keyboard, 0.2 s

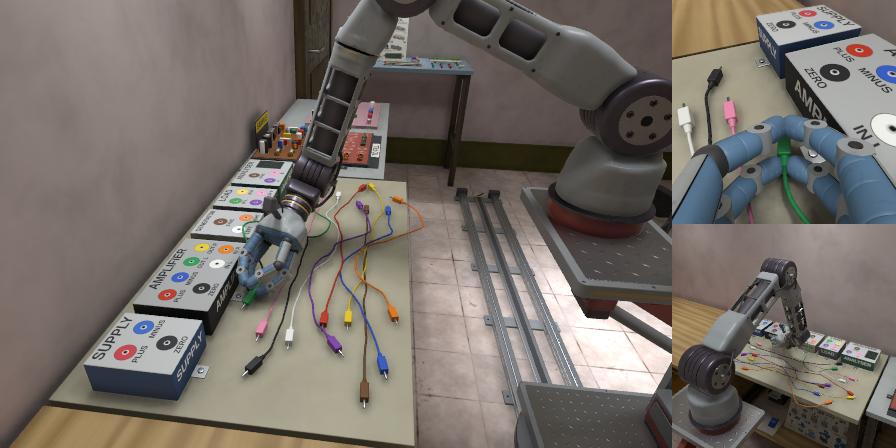R -138 481 627, -40 52 -75, -88 0 47, 0, tips 18 -4 147, 18 5 147, -18 8 146, -18 -8 146. Base. Camera 514, 1 49 87, 100 -2 0

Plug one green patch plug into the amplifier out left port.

> d1 r9 w1 thumb 0 6 -7 index 0 -7 -12 middle 0 -7 -11 ring 0 8 -11
